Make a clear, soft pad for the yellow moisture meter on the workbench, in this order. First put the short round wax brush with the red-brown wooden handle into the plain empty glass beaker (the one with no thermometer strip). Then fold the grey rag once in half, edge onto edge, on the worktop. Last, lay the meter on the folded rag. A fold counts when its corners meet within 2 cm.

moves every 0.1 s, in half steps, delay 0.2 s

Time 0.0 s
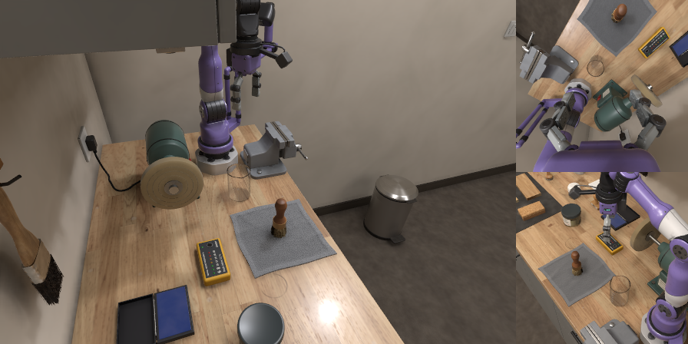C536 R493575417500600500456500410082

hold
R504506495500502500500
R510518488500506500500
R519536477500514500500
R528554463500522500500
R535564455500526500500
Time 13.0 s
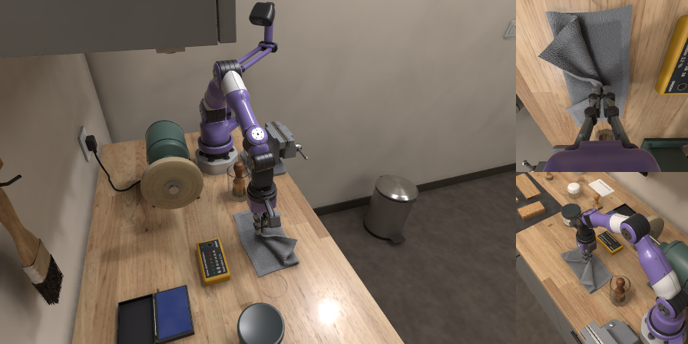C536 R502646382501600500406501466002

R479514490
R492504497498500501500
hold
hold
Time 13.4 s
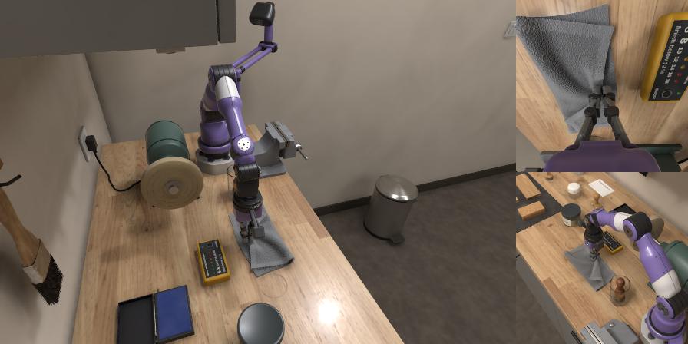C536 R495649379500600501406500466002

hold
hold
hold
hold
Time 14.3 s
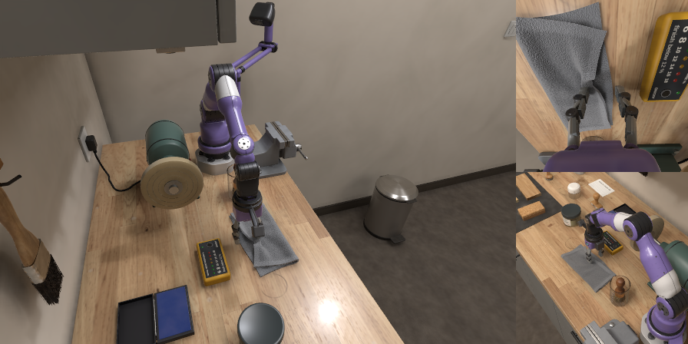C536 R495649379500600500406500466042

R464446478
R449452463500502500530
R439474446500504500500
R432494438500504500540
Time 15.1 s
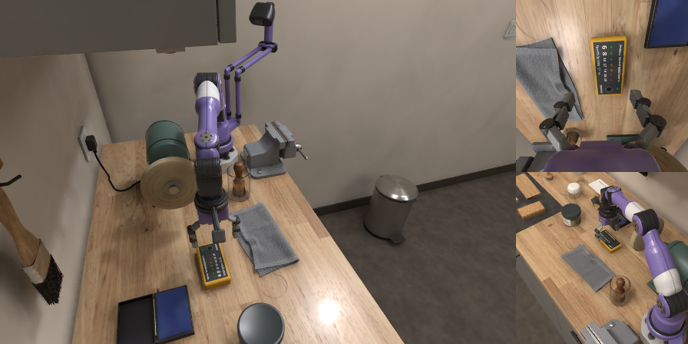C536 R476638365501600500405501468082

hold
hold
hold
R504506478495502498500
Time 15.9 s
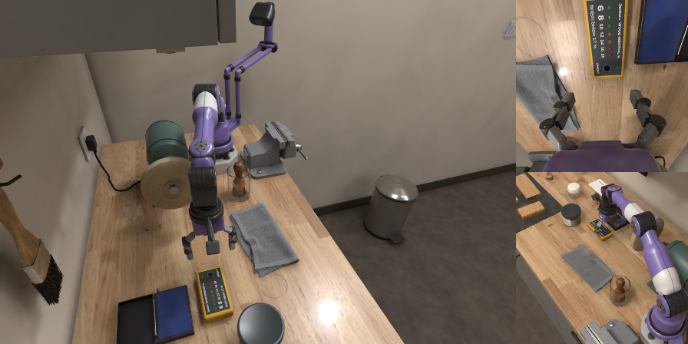C536 R476640357502600494405500469082

R506514454487500496500
R505506475
hold
R501500497
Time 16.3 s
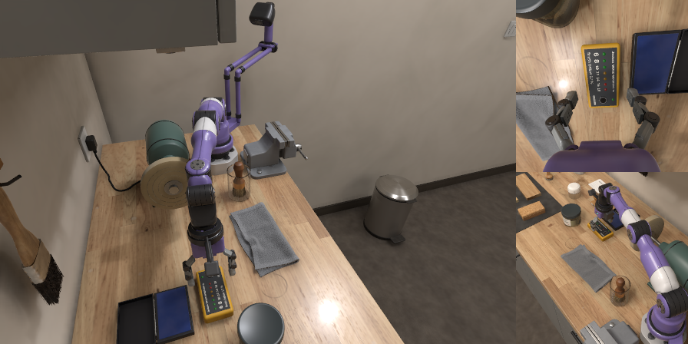C536 R477643345505599485405500469075

hold
R499504498497500499500
R502520495495500498500
R503534489495500498500
R504538491
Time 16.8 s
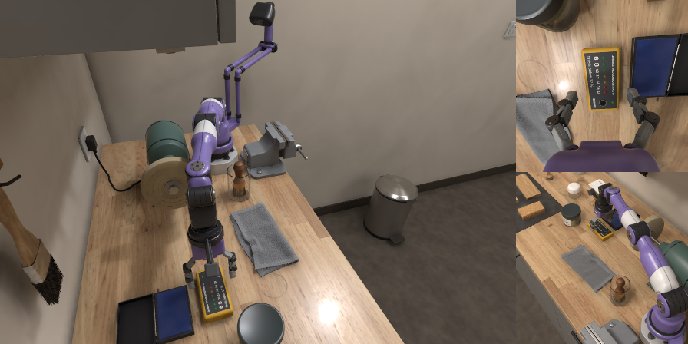C536 R477644344505598483405500469075

R503536496497500499500
R500522500
hold
hold
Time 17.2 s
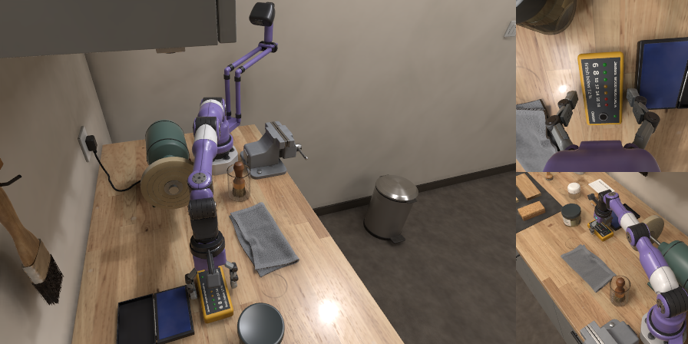C536 R478652342506598480405500469075

R500500500500500500460
R500500500500500500460
R500500500500500500460
hold
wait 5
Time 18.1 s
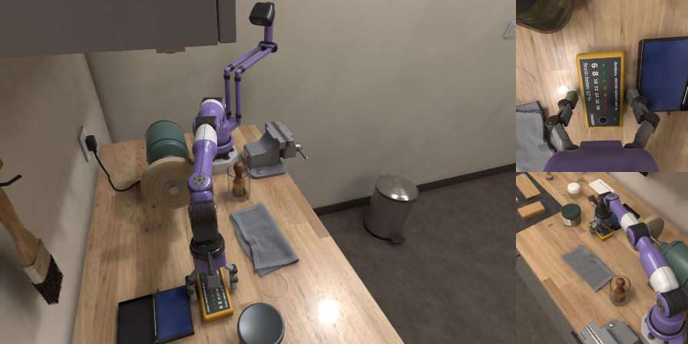C536 R478652342506598480405500469075

R500500500500500500460
R500500500500500500490
R500502500500500500490
R500502500500500500490
hold
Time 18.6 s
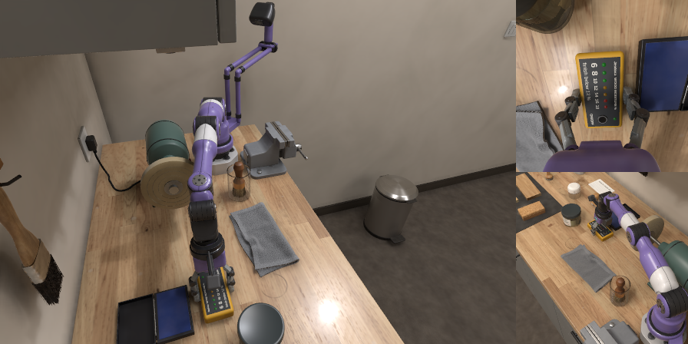C536 R478652342506598480405500469061

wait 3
R506476508
R514452518
R526454538
R538470557502498499500
R547482573
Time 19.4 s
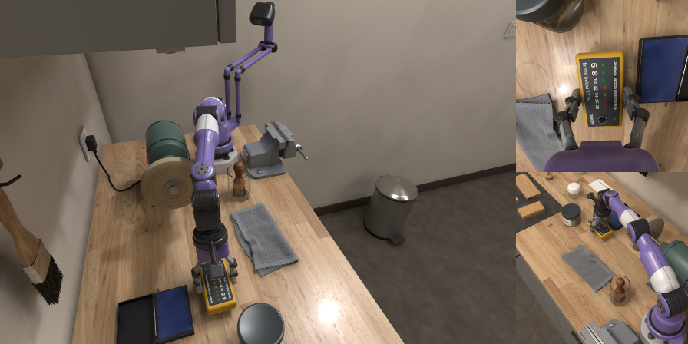C536 R480646345506598480405500469061

R555490584
R557496590
R560498590503498501500
R558498587
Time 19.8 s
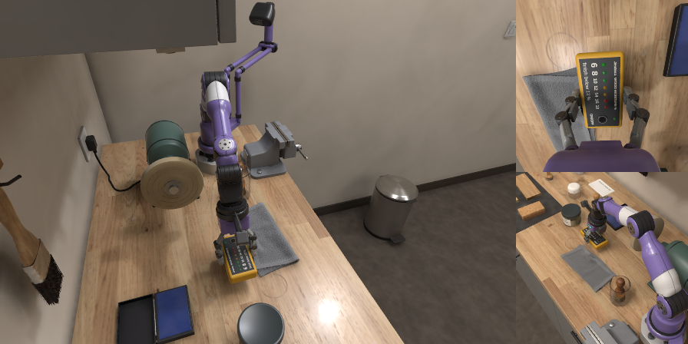C536 R491643362507598480405500468061

R554496583502498499500
R542496564
R527498540
R515500519
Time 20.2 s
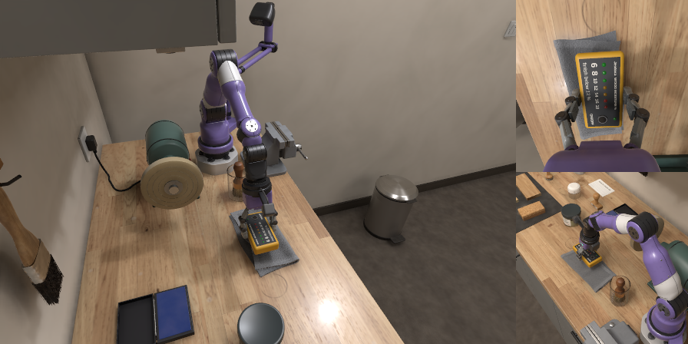C536 R504642380507598480406500467061

R505500506500498500500
hold
R500498500
hold
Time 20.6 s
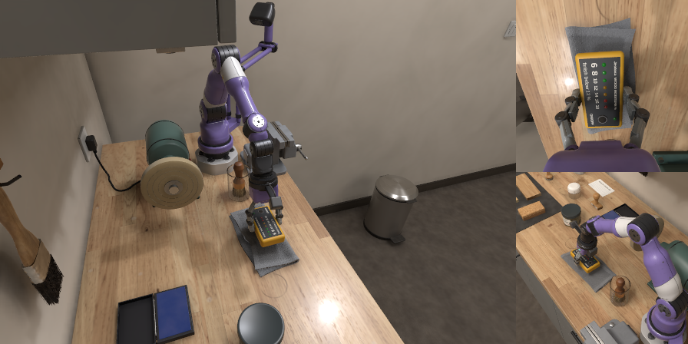C536 R506642384507598480406500466061

R499510498
R496526497
R497532499
R498530501500500500521
R498522501
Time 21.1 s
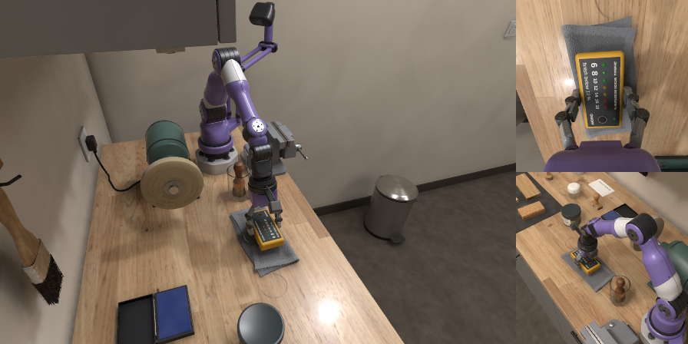C536 R506646384507598480406500466061

hold
hold
R500500500
hold
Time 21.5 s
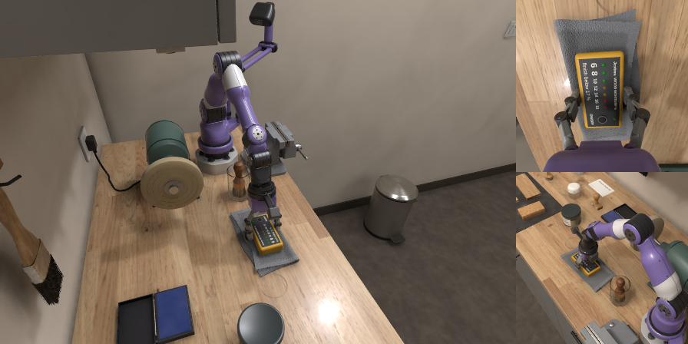C536 R506650384507598480406500466067

hold
hold
R500474500
R499444503
R496420509505500502500
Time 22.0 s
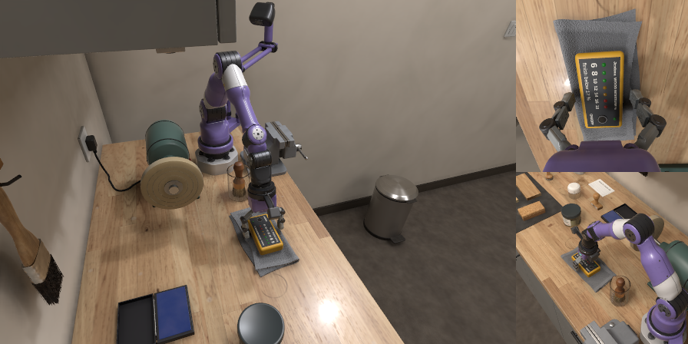C536 R506650384507598480406500466082

R490408519513500504500
R484406531520500508500
R482412539523500510500
R486432534520500508500
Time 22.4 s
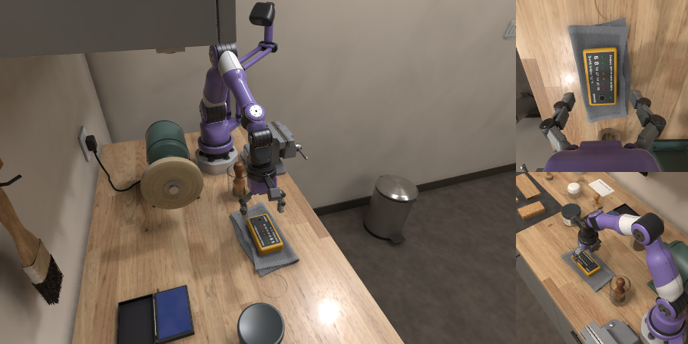C536 R505634386506599485406500466082

R490456523516500505500
R495478512
hold
hold
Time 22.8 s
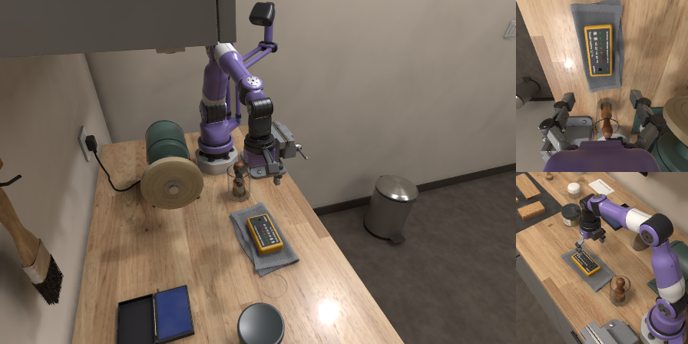C536 R501618393501600499406500466082

hold
R498500501
hold
R500500500
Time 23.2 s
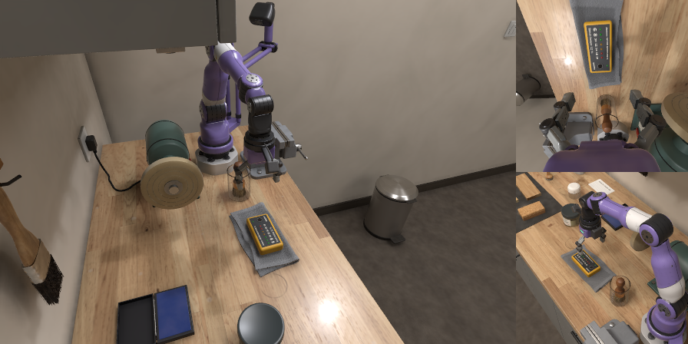C536 R501618393500600500406500466082

hold
hold
hold
hold
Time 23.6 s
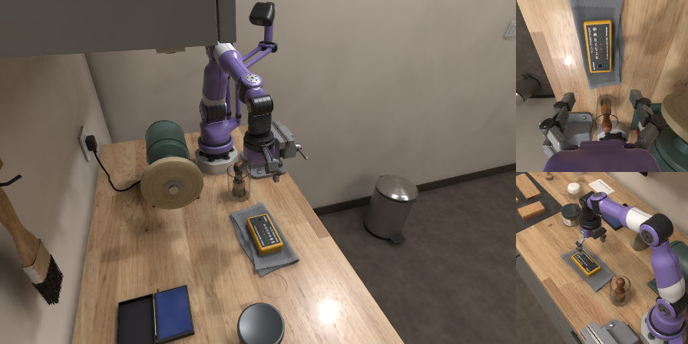C536 R501618393500600500406500466082

done
